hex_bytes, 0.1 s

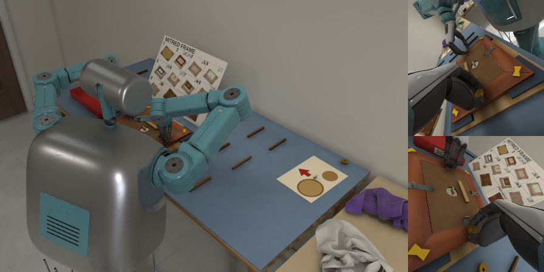R -151 923 1279, -1 100 0, 18 0 98, 17, tips 14 30 124, 24 63 125, 6 61 125. L -328 923 1470, 0 100 0, -76 0 65, 18, tips 15 -30 124, 24 -63 125, 6 -63 125. Base. Camera 973, 0 58 81, 100 0 0

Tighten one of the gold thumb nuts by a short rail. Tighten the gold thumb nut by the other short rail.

8007FA7FF7FA807A90F948008008008008008008008008008008008007FB80DAB1F7E800800800800800800800800800800800800
